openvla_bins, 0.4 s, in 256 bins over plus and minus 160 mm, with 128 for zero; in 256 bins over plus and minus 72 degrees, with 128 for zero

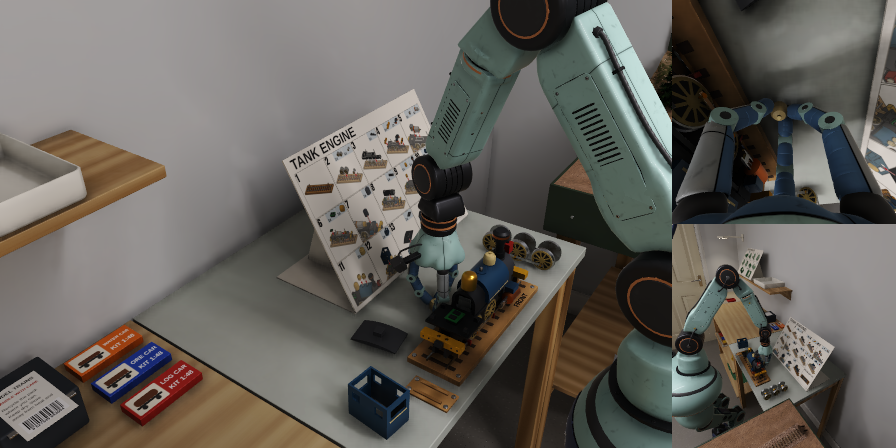R 177 134 1164, 3 86 52, -13 -51 85, 14, tips 0 -22 148, 9 7 147, -9 7 147. Base. Camera 744, -3 -85 -52

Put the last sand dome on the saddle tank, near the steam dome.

128 121 124 128 128 128 0 128 130 127 126 125 126 130 125 127 128 128 128
